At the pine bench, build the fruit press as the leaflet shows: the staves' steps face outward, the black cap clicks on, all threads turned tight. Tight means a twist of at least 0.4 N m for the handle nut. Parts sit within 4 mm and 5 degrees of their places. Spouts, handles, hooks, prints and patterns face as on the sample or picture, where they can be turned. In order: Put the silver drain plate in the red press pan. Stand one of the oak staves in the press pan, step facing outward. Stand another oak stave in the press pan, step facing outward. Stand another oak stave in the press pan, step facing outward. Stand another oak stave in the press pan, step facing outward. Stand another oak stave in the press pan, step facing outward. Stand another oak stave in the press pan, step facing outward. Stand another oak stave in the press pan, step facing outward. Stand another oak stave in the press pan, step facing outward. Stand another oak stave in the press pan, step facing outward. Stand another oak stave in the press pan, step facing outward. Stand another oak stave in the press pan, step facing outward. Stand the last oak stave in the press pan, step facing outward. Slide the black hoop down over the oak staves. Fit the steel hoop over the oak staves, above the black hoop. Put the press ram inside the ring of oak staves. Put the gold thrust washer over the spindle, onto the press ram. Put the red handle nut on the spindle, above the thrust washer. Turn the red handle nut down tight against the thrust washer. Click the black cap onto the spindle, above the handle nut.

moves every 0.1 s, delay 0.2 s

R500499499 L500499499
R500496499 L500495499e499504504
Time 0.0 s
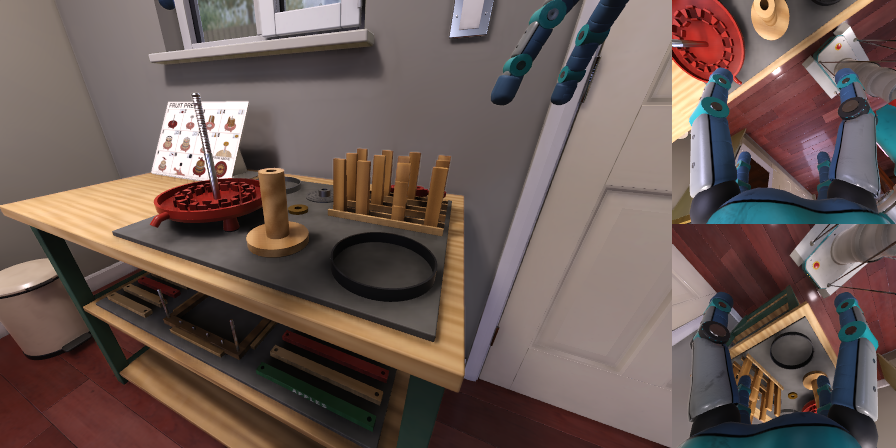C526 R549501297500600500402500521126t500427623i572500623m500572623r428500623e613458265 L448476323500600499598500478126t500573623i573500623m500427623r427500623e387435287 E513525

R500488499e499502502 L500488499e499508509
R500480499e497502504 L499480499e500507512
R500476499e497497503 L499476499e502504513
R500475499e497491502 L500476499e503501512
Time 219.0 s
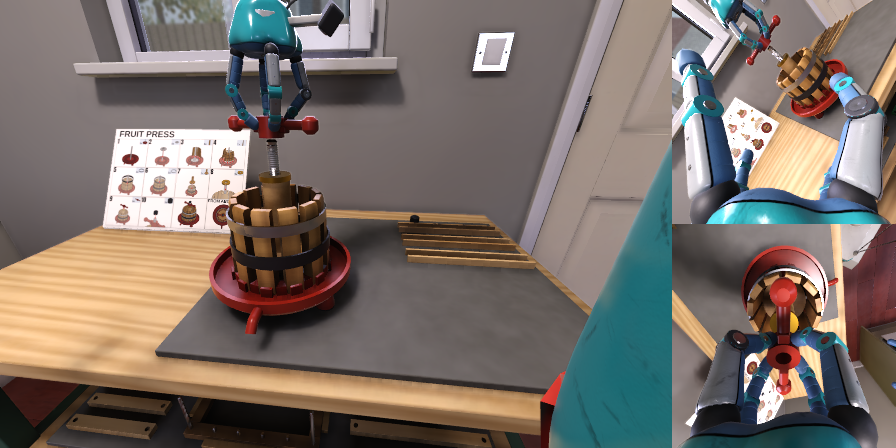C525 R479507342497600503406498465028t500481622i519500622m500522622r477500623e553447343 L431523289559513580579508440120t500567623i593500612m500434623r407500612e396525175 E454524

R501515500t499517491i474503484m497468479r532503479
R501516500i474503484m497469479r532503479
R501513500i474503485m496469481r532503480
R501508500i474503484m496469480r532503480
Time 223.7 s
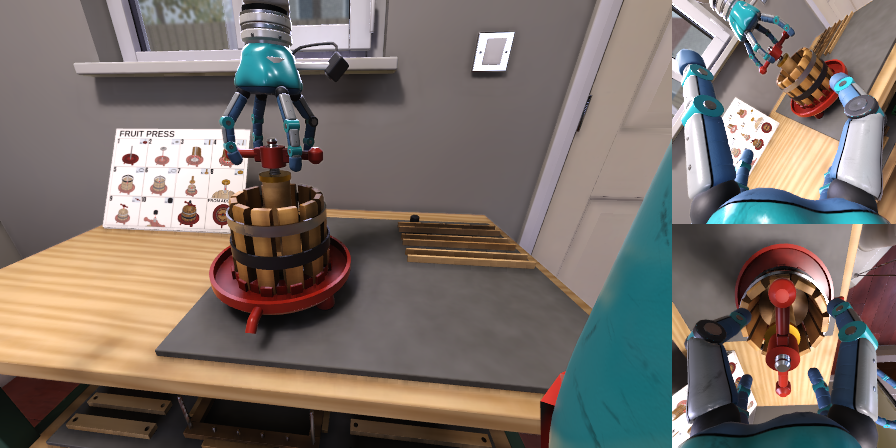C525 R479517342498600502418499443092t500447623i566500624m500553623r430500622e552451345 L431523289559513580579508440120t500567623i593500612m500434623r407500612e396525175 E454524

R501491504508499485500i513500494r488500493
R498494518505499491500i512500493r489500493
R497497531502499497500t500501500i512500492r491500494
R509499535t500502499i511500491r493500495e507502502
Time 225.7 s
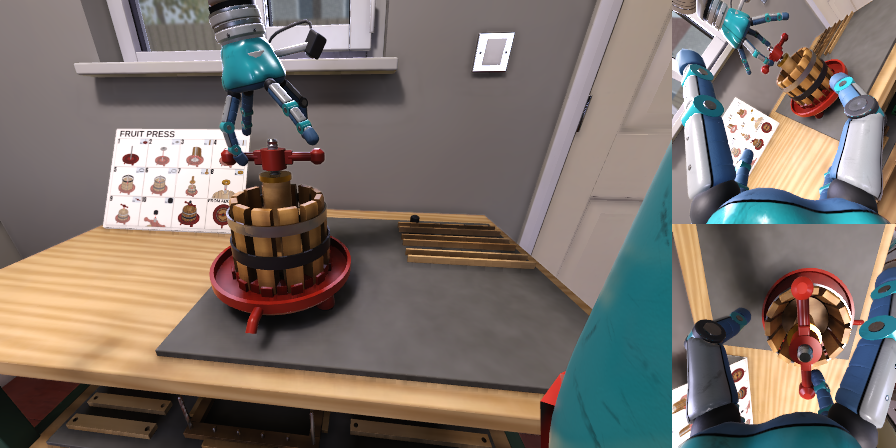C525 R478515350520597516427526437099t500447623i598500607m500559623r402500606e539450343 L431523289559513580579508440120t500567623i593500612m500434623r407500612e396525176 E454524

R538499506
R537499489500499500500
R530499474499498499500
R515499462
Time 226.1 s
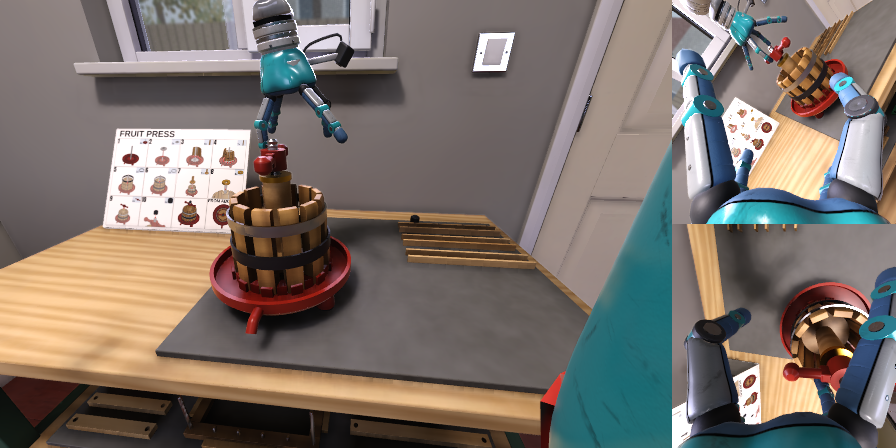C525 R489515360518597518428526435103t500447623i598500607m500564621r402500606e551449344 L431524289559513580579508440120t500567623i593500612m500434623r407500612e396525175 E454524

R499499459500497499500
R483501466
R470500477500498500500
R463499492500498500500e463499497
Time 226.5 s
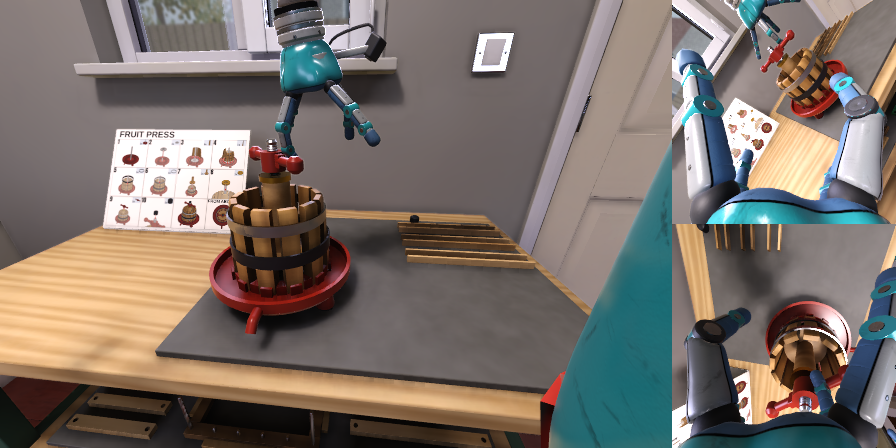C525 R496515347518597518430525434096t500447623i598500607m500556622r402500606e557448344 L431523289559513580579508440120t500567623i593500612m500434623r407500612e396525176 E454524

R463499508500498500500e465500496
R473499523
R483499531500499500500
R493499522
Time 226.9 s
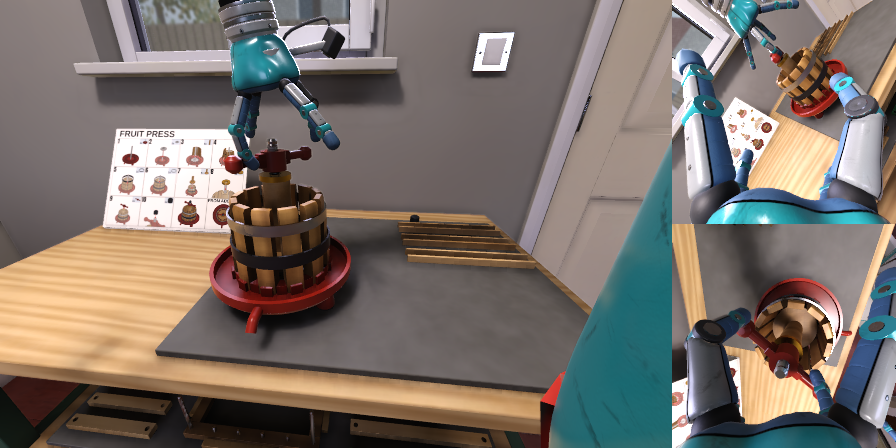C525 R481515343518597518432526432095t500447623i598500607m500556622r402500606e542448343 L431523289559513580579508440120t500567623i593500612m500434623r407500612e396525176 E454524

hold
hold
Rm500498500
R502498502
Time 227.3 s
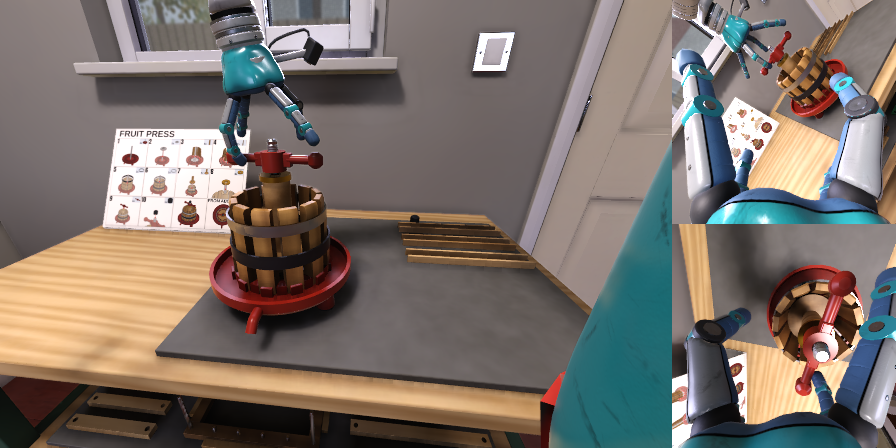C525 R477516352519597518433526431098t500447623i598500607m500559622r402500606e538450343 L431523289559513580579508440120t500567623i593500612m500434623r407500612e396525175 E454524

R509499514500499501500m500498499
R519499526
R530499523500499500500
R537500510
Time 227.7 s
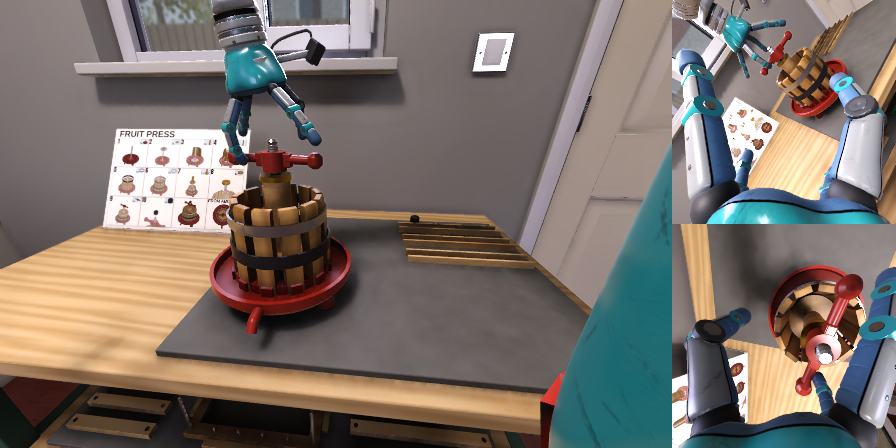C525 R478515354518597518433525430101t500447623i598500607m500561621r402500606e540450343 L431523289559513580579508440120t500567623i593500612m500434623r407500612e396525176 E454524

R537499492501498500500
R532499477e530493498
R518501465500497499500
R503500461
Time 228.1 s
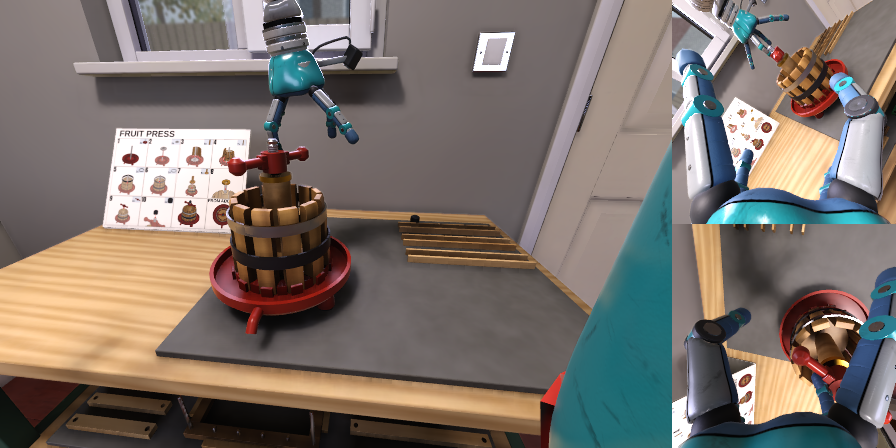C525 R491515359517597519433525430097t500447623i598500607m500557621r402500606e554450344 L431523289559513580579507440120t500567623i593500612m500434623r407500612e396525175 E454524

R485500465499497499500
R472499474
R464500489500498499500
R462499505500498500500
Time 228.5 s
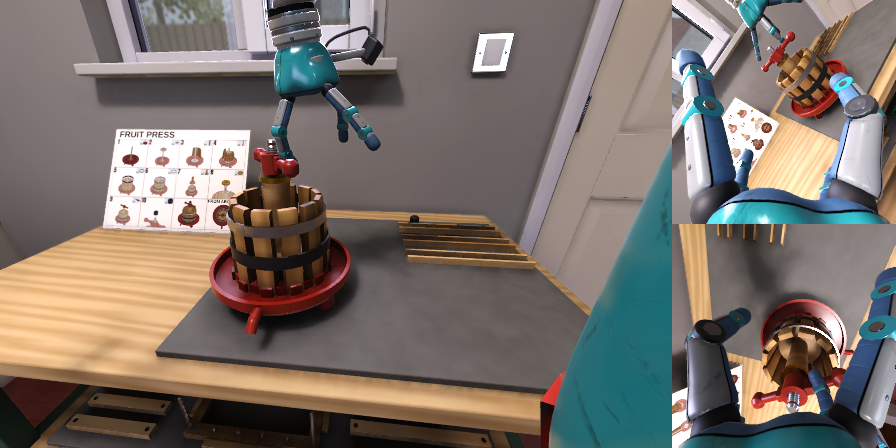C525 R493516345516597519436525428092t500447623i598500607m500553621r402500606e555448344 L431524289559513580579508440120t500567623i593500612m500434623r407500612e396526175 E454524

R470499521e474503497
R481499532500499500500
R498499536501498500500
R513499535
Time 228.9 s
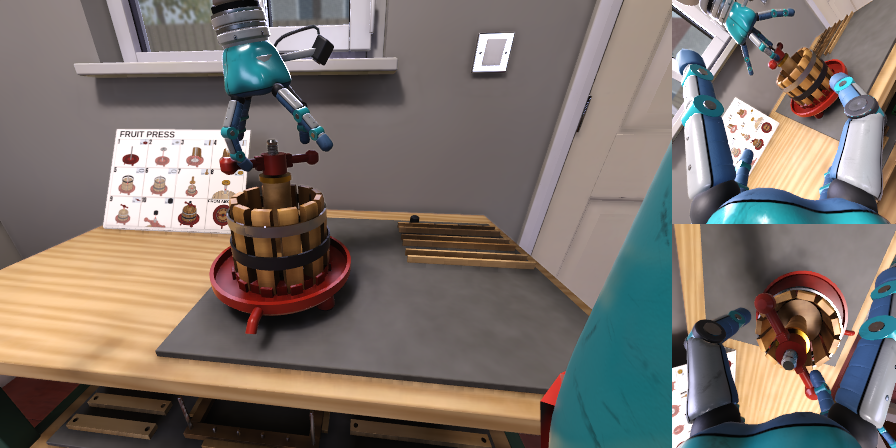C525 R479516346517597519438525426096t500447623i598500607m500556621r402500606e541449343 L431523289559513580579508440120t500567623i593500612m500434623r407500612e396525176 E454524

R528499526500499501500
R537500512500498501500
R538499494
R533499479501498499500e530493498
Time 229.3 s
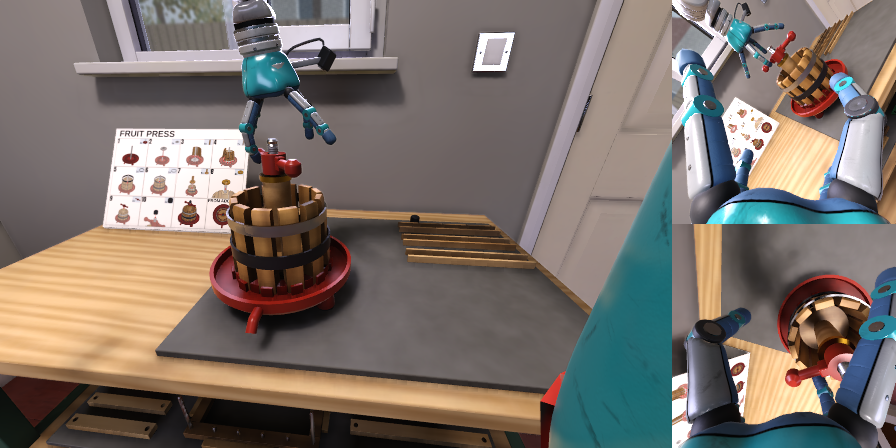C525 R482516360516597520440525424101t500447623i598500607m500561620r402500606e545451344 L431523289559513580579508440120t500567623i593500612m500434623r407500612e396525175 E454524

R521500466e517492497
R506500460500498499500
R488500464500498499500
R474500473500498500500
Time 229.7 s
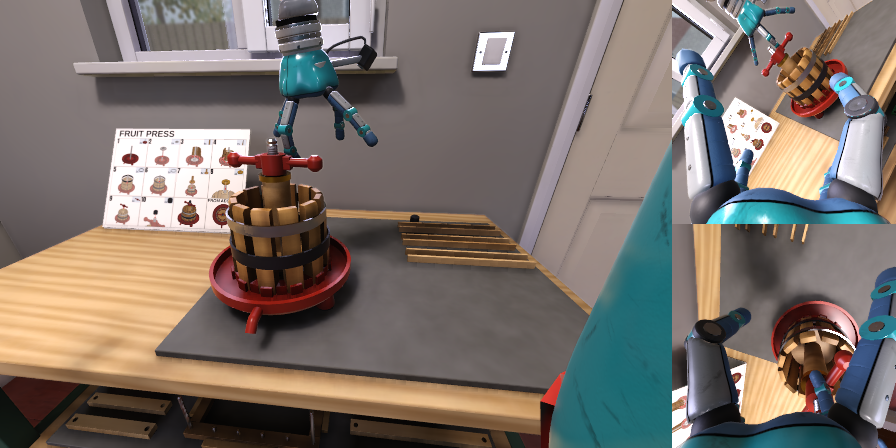C525 R495516354515597521441526423095t500447623i598500607m500555621r402500606e558448344 L431523289559513580579508440120t500567623i593500612m500434623r407500612e396525175 E454524

R465500486499498500500
R464499499499498501500
R477501502494499504500
R492504500489500508500
